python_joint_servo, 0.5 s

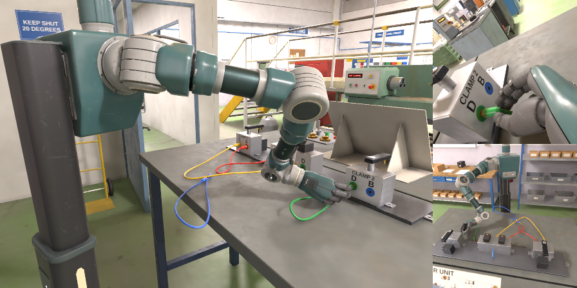R joints 77 46 -130 87 -158 93 42, 560 -438 50, 81 -45 -37, -49 -87 -3, 8, tips 15 35 125, 24 59 125, 6 58 125, -9 40 66, -21 39 60. Torso joints 808. Base. Camera -296 -661 415, 73 63 -26, 65 -76 -2
arm.servo_j([1.336, 0.805, -2.261, 1.523, -2.764, 1.627, 0.739])
arm.gripper.move(0.008)
arm.move_thumb(0.015, 0.035, 0.125)
arm.move_index(0.024, 0.059, 0.125)
arm.move_middle(0.006, 0.058, 0.125)
arm.move_ring(-0.009, 0.040, 0.066)
arm.move_little(-0.021, 0.039, 0.060)
torso.move(0.808)
base.move(0.000, 0.000, 0.000)

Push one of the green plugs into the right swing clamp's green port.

arm.servo_j([1.335, 0.803, -2.261, 1.519, -2.766, 1.626, 0.741])
arm.gripper.move(0.000)
arm.move_thumb(0.015, 0.036, 0.124)
arm.move_index(0.024, 0.049, 0.126)
arm.move_middle(0.006, 0.054, 0.125)
arm.move_ring(-0.010, 0.040, 0.065)
